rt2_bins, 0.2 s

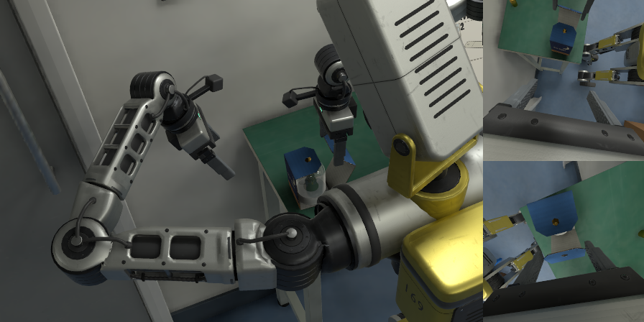R 371 -16 131, 1 3 -100, 98 -17 0, 80. L 371 223 223, -4 -42 -91, -100 9 0, 96. Base. Camera -425 404 1024, 68 -19 -71, -38 -92 -12

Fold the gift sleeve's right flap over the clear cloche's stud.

0 128 129 125 156 123 127 77 128 128 128 128 128 128 30 128 128 128
